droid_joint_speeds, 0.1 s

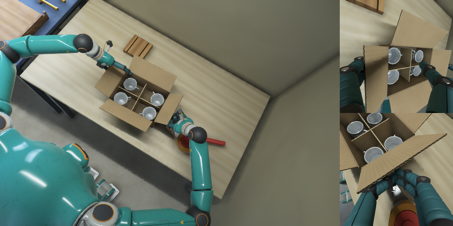R joints 67 70 -48 98 -80 57 -123, 553 -187 888, 22 56 -79, 93 -37 0, 0, tips 0 -5 145, 12 5 146, -12 5 146. L joints 75 64 -46 102 -95 67 -25, 565 145 936, 30 -44 -85, 16 -85 50, 102, tips 0 60 146, 12 -59 147, -12 -59 146. Torso joints 439. Base. Camera 214 -278 1991, 30 10 -95, 61 -79 11

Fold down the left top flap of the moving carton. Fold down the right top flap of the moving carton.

[0.44, -0.15, -0.10, 0.23, -0.24, 0.27, 0.67, 1.00, 0.000, 0.021, -0.011, 0.000, -0.022, -0.005, 0.000, -0.019, -0.005, 0.39, -0.30, -0.15, -0.15, -0.13, 0.30, 0.24, 0.19, 0.000, 0.000, 0.000, 0.000, 0.000, 0.000, 0.000, 0.000, 0.000, 0.000, 0.000, 0.000, 0.00]
